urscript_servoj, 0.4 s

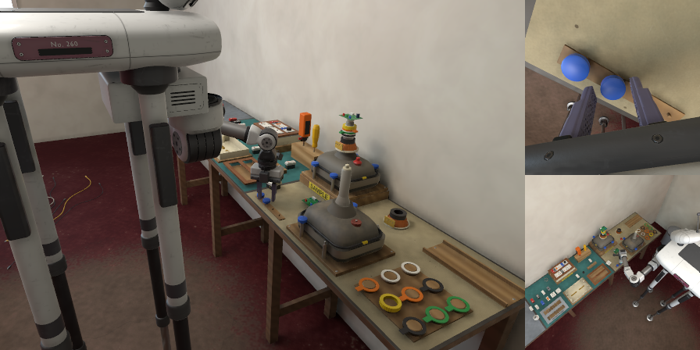R joints -95 88 108 128 102 77 101, 549 192 813, 0 -1 -100, 71 -71 0, 41. Torso joints 664. Base. Camera -27 -864 1470, 42 80 -43, 89 -46 2
servoj([-1.6629, 1.5394, 1.8780, 2.2300, 1.7822, 1.3462, 1.7609])
rq_move(160)
set_torso([0.664])
set_base([0.000, 0.000, 0.0000])

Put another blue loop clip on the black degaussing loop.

servoj([-1.6600, 1.5295, 1.8970, 2.2237, 1.8017, 1.3360, 1.7589])
rq_move(215)
set_base([0.000, 0.000, -0.0001])
